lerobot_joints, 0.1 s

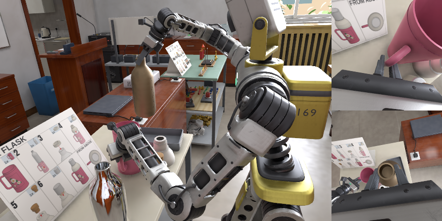R joints 113 58 -84 109 -99 86 50, 506 -255 1215, 61 0 -80, 0 -100 1, 41. L joints 33 11 -38 92 -148 73 -3, 531 7 891, 44 -42 -79, -69 -72 0, 14. Torso joints 455. Base. Camera 126 748 1441, 25 -88 -40, -97 -25 -6
{"right_j1.pos": 113.1, "right_j2.pos": 57.9, "right_j3.pos": -84.4, "right_j4.pos": 108.8, "right_j5.pos": -99.4, "right_j6.pos": 86.4, "right_j7.pos": 50.4, "right_grip.pos": 37, "left_j1.pos": 33.3, "left_j2.pos": 11.3, "left_j3.pos": -38.4, "left_j4.pos": 91.8, "left_j5.pos": -148.1, "left_j6.pos": 72.9, "left_j7.pos": -2.5, "left_grip.pos": 12, "t1.pos": 454.6, "forward.pos": 0.0, "left.pos": 0.0, "turn_left.pos": 0.0}

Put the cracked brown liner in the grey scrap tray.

{"right_j1.pos": 108.7, "right_j2.pos": 63.9, "right_j3.pos": -86.2, "right_j4.pos": 113.8, "right_j5.pos": -104.3, "right_j6.pos": 83.6, "right_j7.pos": 53.9, "right_grip.pos": 28, "left_j1.pos": 33.2, "left_j2.pos": 11.3, "left_j3.pos": -38.5, "left_j4.pos": 91.9, "left_j5.pos": -148.3, "left_j6.pos": 72.9, "left_j7.pos": -2.5, "left_grip.pos": 0, "t1.pos": 454.7, "forward.pos": 0.0, "left.pos": 0.0, "turn_left.pos": 0.0}
